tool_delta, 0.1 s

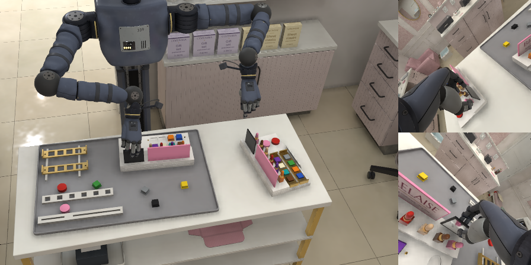R -190 1361 1238, -14 99 -7, 16 -5 -99, 17, tips 15 31 125, 24 63 126, 6 62 126, -10 41 65, -22 40 59. L 243 1270 1393, 0 100 -1, -12 1 99, 21, tips 15 -22 124, 15 -72 125, 6 -44 74, -10 -40 66, -21 -39 60. Base. Camera 1468, 3 71 70, 100 -5 0

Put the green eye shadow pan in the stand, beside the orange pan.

R498501489500500500501t500500500i500500500m500500500r500500501l501500500 L500500500500500500501t500500500i500501500m500500500r500500499l500500500 B500500500
